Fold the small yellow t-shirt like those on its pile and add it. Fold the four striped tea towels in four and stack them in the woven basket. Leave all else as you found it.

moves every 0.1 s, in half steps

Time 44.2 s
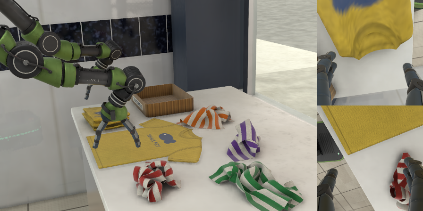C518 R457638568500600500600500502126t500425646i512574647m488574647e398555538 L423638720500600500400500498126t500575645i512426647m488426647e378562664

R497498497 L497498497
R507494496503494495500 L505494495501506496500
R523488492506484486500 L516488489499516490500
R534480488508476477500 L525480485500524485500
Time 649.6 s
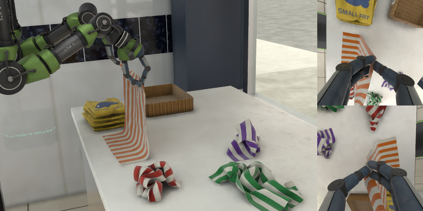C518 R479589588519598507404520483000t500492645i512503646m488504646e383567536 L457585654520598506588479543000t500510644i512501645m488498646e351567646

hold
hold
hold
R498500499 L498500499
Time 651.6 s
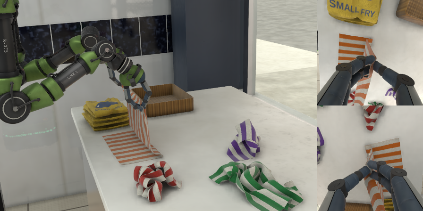C518 R479612588519598507404520483000t500492645i512503646m488504645e383589536 L457607654520598506588479543000t500510644i512501645m488498646e351589646

hold
hold
hold
R519500507 L516500506
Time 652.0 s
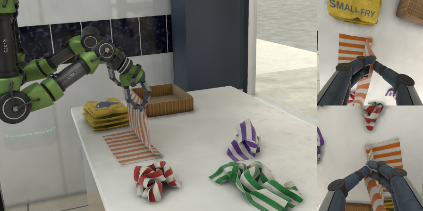C518 R479612588519598507404520483000t500492645i512503646m488504645e383589536 L457607654520598506588479543000t500510644i512501645m488498646e351589646

R537502514 L535502513
R555504520501500502500 L551504519501500502500
R562506522499500502500 L560506522
R565504523 L561506524499500502500
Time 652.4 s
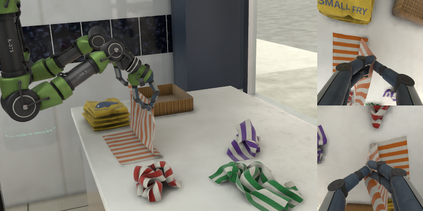C518 R487613591518598506403519483000t500492645i512503646m488504645e389589541 L465608657519598506588480543000t500510644i512501645m488498646e357589646

R564504521 L560504522499498502500
R562502522500500500500 L558504521
R562504522501500502500 L558502521501500502500
R562504522 L558504523501500502500
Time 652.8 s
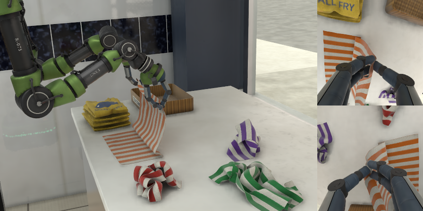C518 R497614595517598506403518482000t500492645i512503646m488504645e398589546 L474609660518598506588482544000t500510644i512501645m488498646e367589646

R563504524 L560504522
R563504524 L560504522
R560502522498500501500 L556504522501500502500
R544500515 L540502516
